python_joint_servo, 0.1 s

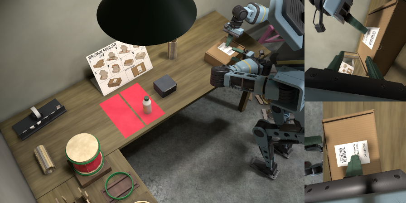R joints 104 24 -62 91 80 -89 -30, 564 -49 98, 0 37 -93, 100 0 0, 0. L joints 113 15 -113 131 -13 -115 16, 476 27 128, 99 -7 -15, -15 1 -99, 60. Torso joints 256. Base. Camera -76 1363 1531, 40 -44 -81, -76 -65 -3
right.servo_j([1.812, 0.419, -1.082, 1.585, 1.397, -1.557, -0.517])
right.gripper.move(0.000)
left.servo_j([1.971, 0.259, -1.975, 2.294, -0.218, -2.008, 0.282])
left.gripper.move(0.060)
torso.move(0.256)
base.move(0.000, 0.000, 0.000)

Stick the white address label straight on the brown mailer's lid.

right.servo_j([1.792, 0.421, -1.086, 1.582, 1.389, -1.542, -0.526])
left.servo_j([2.003, 0.377, -1.987, 2.401, -0.239, -1.995, 0.272])
